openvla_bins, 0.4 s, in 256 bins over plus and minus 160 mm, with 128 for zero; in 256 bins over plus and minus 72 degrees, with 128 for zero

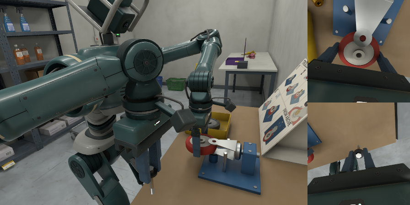R -7 130 354, 8 93 35, -55 33 -76, 25. L 155 135 606, 9 94 34, -44 34 -83, 99. Base. Camera 419, -7 -93 -35

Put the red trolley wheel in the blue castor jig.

128 128 128 128 128 128 0 132 128 126 128 128 128 197 128 128 128
